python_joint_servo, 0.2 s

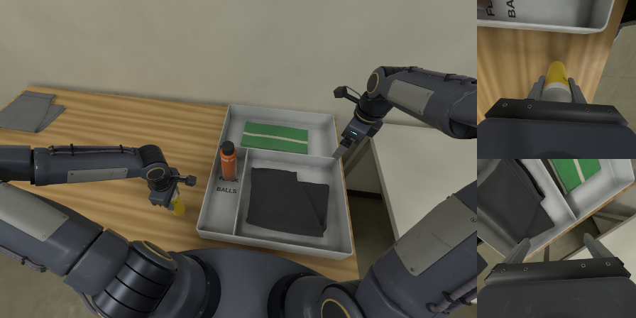R joints -15 25 -19 91 -14 59 -55, 503 -256 272, 10 0 -100, 85 -52 8, 110. L joints 66 39 64 134 -75 57 -40, 309 267 114, 0 0 -100, -100 4 0, 45. Torso joints 575. Base. Head 8 55. Camera 44 11 778, 57 8 -82, 14 -99 0
right.servo_j([-0.262, 0.431, -0.337, 1.595, -0.240, 1.030, -0.961])
right.gripper.move(0.110)
left.servo_j([1.145, 0.676, 1.116, 2.336, -1.309, 0.998, -0.691])
left.gripper.move(0.045)
torso.move(0.575)
base.move(0.000, 0.000, 0.000)
head.move(0.139, 0.959)

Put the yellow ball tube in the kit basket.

right.servo_j([-0.262, 0.430, -0.337, 1.594, -0.240, 1.032, -0.961])
left.servo_j([1.174, 0.647, 1.179, 2.332, -1.249, 1.022, -0.723])
left.gripper.move(0.039)
head.move(0.137, 0.959)
